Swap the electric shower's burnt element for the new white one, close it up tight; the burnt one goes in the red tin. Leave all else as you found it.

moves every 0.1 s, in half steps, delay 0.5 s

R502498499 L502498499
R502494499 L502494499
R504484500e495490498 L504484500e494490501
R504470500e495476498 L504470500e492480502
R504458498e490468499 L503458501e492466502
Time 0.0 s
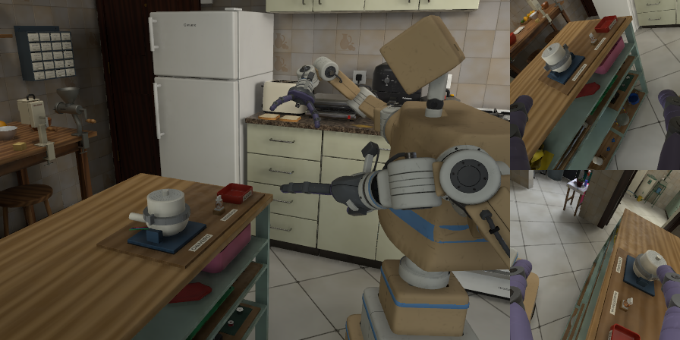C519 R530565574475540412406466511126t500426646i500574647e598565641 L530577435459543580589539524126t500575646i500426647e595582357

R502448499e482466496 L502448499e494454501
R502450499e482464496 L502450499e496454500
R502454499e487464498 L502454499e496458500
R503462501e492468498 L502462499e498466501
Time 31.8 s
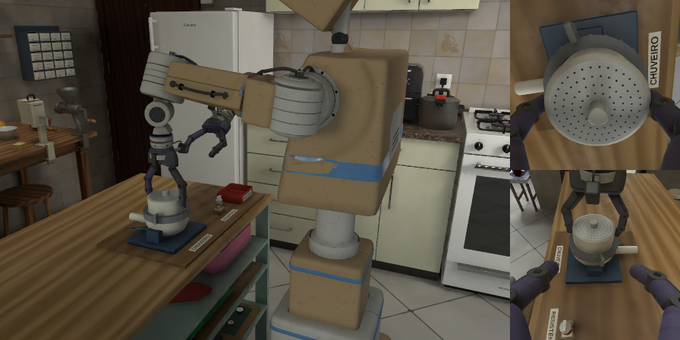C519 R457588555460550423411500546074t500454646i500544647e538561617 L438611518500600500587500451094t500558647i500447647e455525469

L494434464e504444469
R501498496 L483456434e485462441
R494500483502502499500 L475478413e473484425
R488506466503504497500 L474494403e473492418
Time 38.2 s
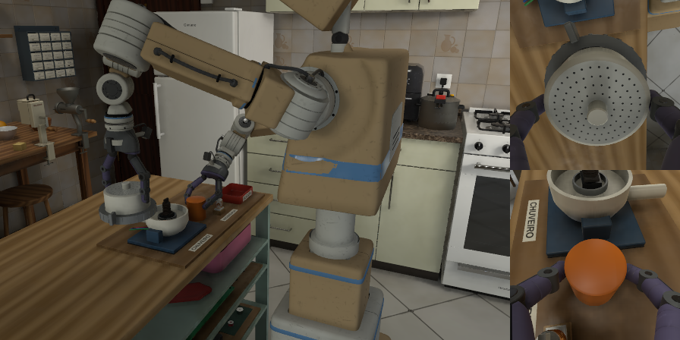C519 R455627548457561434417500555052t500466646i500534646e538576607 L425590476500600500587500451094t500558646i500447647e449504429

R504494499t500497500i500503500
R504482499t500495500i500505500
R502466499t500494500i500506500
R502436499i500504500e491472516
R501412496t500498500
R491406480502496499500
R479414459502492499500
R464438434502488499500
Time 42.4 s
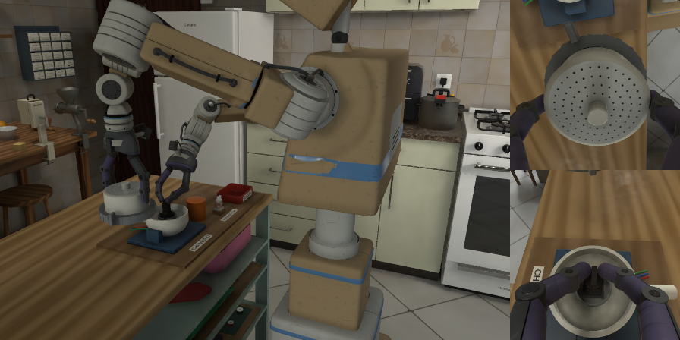C519 R438611518469564430408500540006t500488646i500511646e511561585 L425590475500600500587500451094t500558646i500447647e449504429

R504482501t500514492i500475488
R504468501i500478489
R504454501t500514492
R516452520t500515492i500478489e504480528
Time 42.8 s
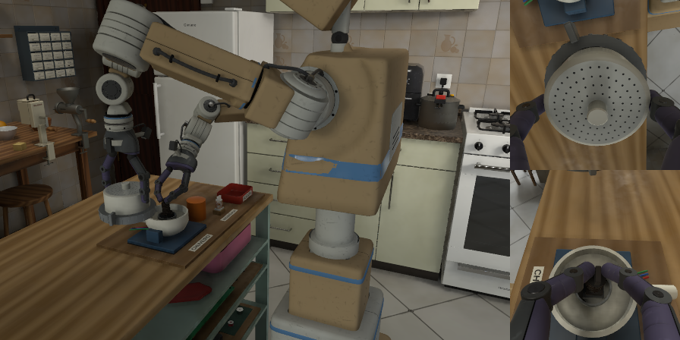C519 R438611518469564430408500540005t500492646i500514646e511561585 L425590475500600500587500451094t500558646i500447647e449504429

R538466552500502500500e527496558
R552482575500504500500t500516491i500476488e546512570
R558494583500506500500e557516571
R561498587499506498500
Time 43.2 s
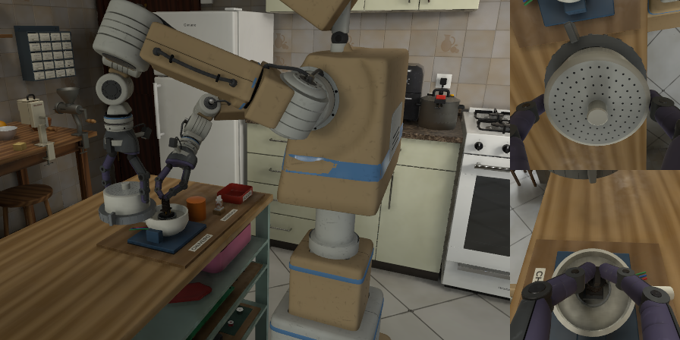C519 R438609518469564430409500540000t500494645i500511645e511560586 L425590475500600500587500451094t500558646i500447647e449504429

R561500587499506498500
R558502585498506501500
R558500585498504501500
R559500587499504498500
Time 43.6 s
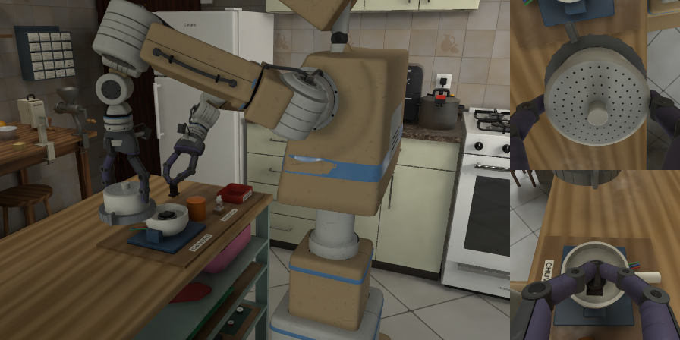C519 R443600525468564431409499542000t500494645i500511645e516560597 L425590475500600500587500451094t500558646i500447647e449504429

R559500587499506498500
R558500584500506500500
R558500585500506500500
R558500585500504500500
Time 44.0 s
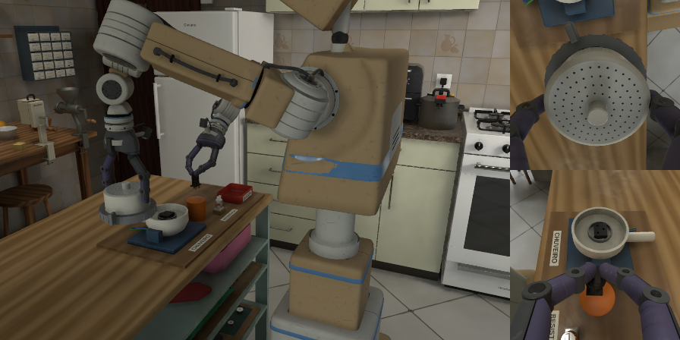C519 R456601547463564433412499547000t500494645i500511645e532563612 L425590476500600500587500451094t500558646i500447647e449504429

R557502582500504500500
R548520568500504500500
R531550546500504500500
R517560524
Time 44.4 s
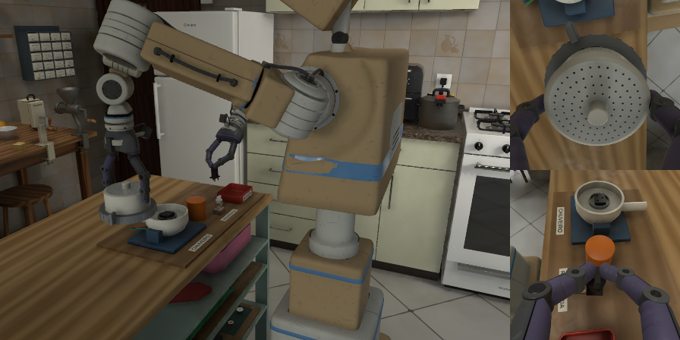C519 R467601564461564434414500551000t500494645i500511645e549562622 L425590476500600500587500451094t500558646i500447647e449504429

R507548508
R501526497
hold
hold
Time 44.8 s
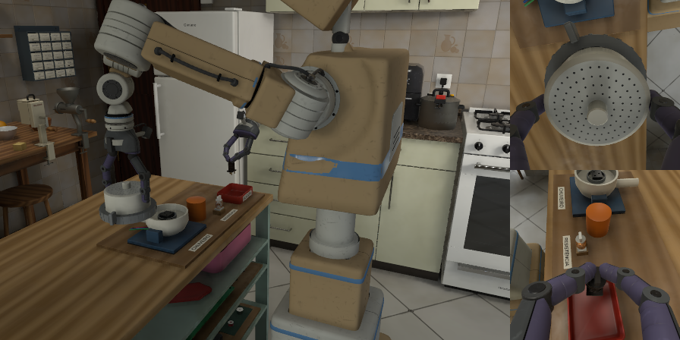C519 R481604584458564436416500554000t500494645i500511645e565558627 L425589476500600500587500451094t500558646i500447647e449504429

hold
hold
hold
hold
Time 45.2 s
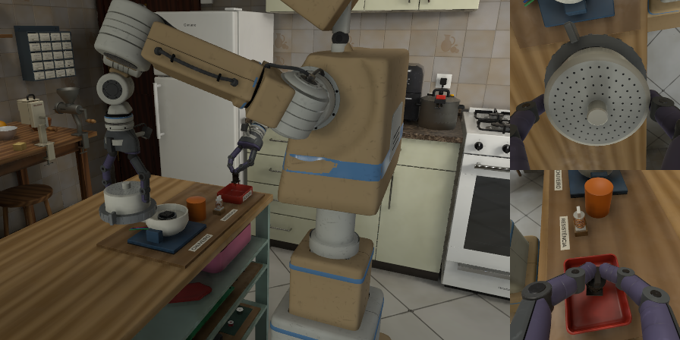C519 R483614587457564436417500555000t500494645i500511645e566561626 L425590476500600500587500451094t500558646i500447647e449504430

R501496496
hold
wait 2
R501508497
R501520497
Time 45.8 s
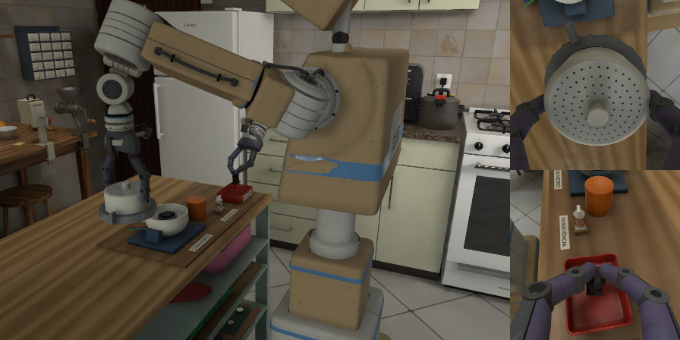C519 R483614587457564436417500555000t500494645i500511645e566561626 L425589476500600500587500451094t500558646i500447647e449504430

R501530497
R502536499e490508495
R504530499
R501518497
R501510497
